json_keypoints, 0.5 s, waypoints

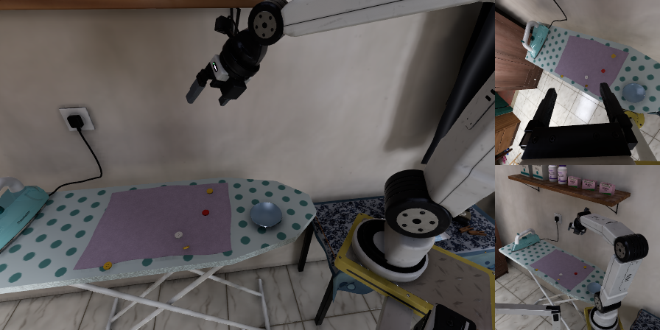R 508 86 1283, 67 11 -74, -20 -92 -32, 68. Camera 163 411 1461, 49 -64 -60, -80 -61 0
{"arm": {"points": [428.0, 72.2, 1371.0, 516.8, 126.5, 1296.9, 499.2, 45.1, 1268.4]}}

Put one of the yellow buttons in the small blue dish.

{"arm": {"points": [441.8, 95.3, 1351.0, 527.3, 133.9, 1271.4, 516.5, 83.9, 1253.9]}}
